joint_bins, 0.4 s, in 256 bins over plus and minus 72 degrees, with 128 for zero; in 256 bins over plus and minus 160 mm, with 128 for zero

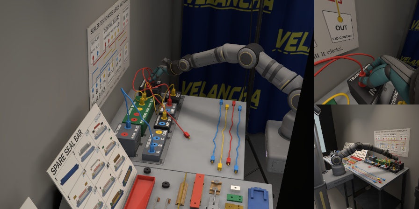R joints 26 58 0 58 -4 7 63, 710 -284 118, 67 24 -70, 34 -94 1, 3, tips 14 29 104, 13 51 105, 6 38 52. Torso joints 574. Base. Camera 340 1654 969, 15 -88 -44, -98 -19 3

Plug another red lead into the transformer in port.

128 128 128 128 128 127 128 0 128 128 128 128 128 128 128 128 128 128 128 128 128
